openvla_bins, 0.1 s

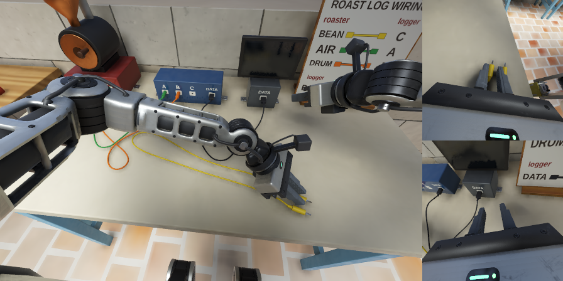R 254 -122 482, -19 -15 97, 97 -19 16, 32. L 205 127 405, 70 65 28, -41 70 -59, 18. Base. Head 5 50. Camera 414, 0 -64 -77

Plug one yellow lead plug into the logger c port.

128 128 128 128 128 128 74 128 129 129 128 128 128 43 128 128 128 128 128
